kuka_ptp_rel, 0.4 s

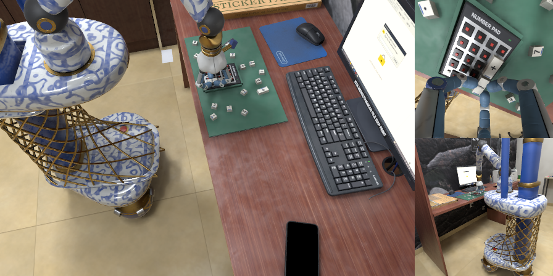R joints -10 42 -23 107 26 37 52, 503 -67 780, -1 0 -100, 16 -99 0, 16, tips 0 -20 132, 10 9 131, -12 9 130. Torso joints 484. Base. Camera 484 -822 1672, -1 52 -85, 100 -5 -4

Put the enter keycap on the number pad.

GRIP(35.6)
SET_thumb({thumb_x 0.0, thumb_y -10.7, thumb_z 4.2})
SET_index({index_x 15.5, index_y 8.9, index_z 4.5})
SET_middle({middle_x -12.5, middle_y 6.9, middle_z 4.4})
